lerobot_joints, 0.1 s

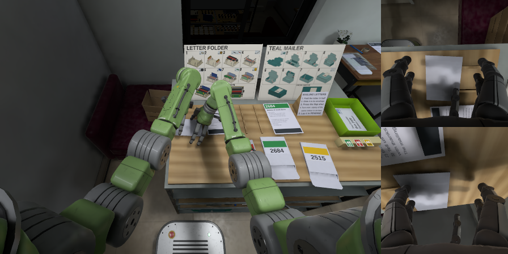R joints -9 10 54 36 68 -126 -120, 556 -23 59, -10 38 -92, -99 1 11, 126, tips 19 -74 147, 18 74 147, -18 74 147, -18 -74 146. L joints -20 28 44 27 36 -132 -116, 602 65 83, -2 23 -97, 100 -3 -3, 126, tips 18 74 146, 18 -74 146, -18 -74 147, -18 73 147. Torso joints 745. Base. Head 0 55. Camera 107 0 730, 57 0 -82, 0 -100 0
{"right_j1.pos": -9.1, "right_j2.pos": 10.0, "right_j3.pos": 54.4, "right_j4.pos": 35.6, "right_j5.pos": 67.8, "right_j6.pos": -126.1, "right_j7.pos": -119.9, "right_grip.pos": 100, "right_thumb_x.pos": 18.8, "right_thumb_y.pos": -73.8, "right_thumb_z.pos": 146.7, "right_index_x.pos": 18.4, "right_index_y.pos": 74.1, "right_index_z.pos": 146.5, "right_middle_x.pos": -18.4, "right_middle_y.pos": 73.9, "right_middle_z.pos": 146.5, "right_ring_x.pos": -18.4, "right_ring_y.pos": -74.2, "right_ring_z.pos": 146.5, "left_j1.pos": -19.9, "left_j2.pos": 28.1, "left_j3.pos": 44.2, "left_j4.pos": 27.0, "left_j5.pos": 36.0, "left_j6.pos": -132.1, "left_j7.pos": -116.5, "left_grip.pos": 100, "left_thumb_x.pos": 18.0, "left_thumb_y.pos": 74.1, "left_thumb_z.pos": 146.3, "left_index_x.pos": 18.4, "left_index_y.pos": -73.7, "left_index_z.pos": 146.4, "left_middle_x.pos": -18.4, "left_middle_y.pos": -74.0, "left_middle_z.pos": 146.5, "left_ring_x.pos": -18.4, "left_ring_y.pos": 73.5, "left_ring_z.pos": 146.7, "t1.pos": 744.5, "forward.pos": 0.0, "left.pos": 0.0, "turn_left.pos": 0.0, "pan.pos": 0.0, "tilt.pos": 55.0}

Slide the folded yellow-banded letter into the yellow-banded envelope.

{"right_j1.pos": -8.7, "right_j2.pos": 9.0, "right_j3.pos": 54.2, "right_j4.pos": 36.2, "right_j5.pos": 67.7, "right_j6.pos": -125.9, "right_j7.pos": -120.7, "right_grip.pos": 100, "right_thumb_x.pos": 18.8, "right_thumb_y.pos": -73.1, "right_thumb_z.pos": 147.0, "right_index_x.pos": 18.4, "right_index_y.pos": 74.3, "right_index_z.pos": 146.4, "right_middle_x.pos": -18.4, "right_middle_y.pos": 74.0, "right_middle_z.pos": 146.4, "right_ring_x.pos": -18.4, "right_ring_y.pos": -74.3, "right_ring_z.pos": 146.4, "left_j1.pos": -19.9, "left_j2.pos": 28.3, "left_j3.pos": 44.0, "left_j4.pos": 27.0, "left_j5.pos": 35.9, "left_j6.pos": -131.9, "left_j7.pos": -116.6, "left_grip.pos": 100, "left_thumb_x.pos": 18.0, "left_thumb_y.pos": 74.1, "left_thumb_z.pos": 146.3, "left_index_x.pos": 18.4, "left_index_y.pos": -73.7, "left_index_z.pos": 146.4, "left_middle_x.pos": -18.4, "left_middle_y.pos": -73.2, "left_middle_z.pos": 146.6, "left_ring_x.pos": -18.4, "left_ring_y.pos": 73.8, "left_ring_z.pos": 146.4, "t1.pos": 744.6, "forward.pos": -0.1, "left.pos": -0.1, "turn_left.pos": 0.0, "pan.pos": 0.0, "tilt.pos": 55.0}
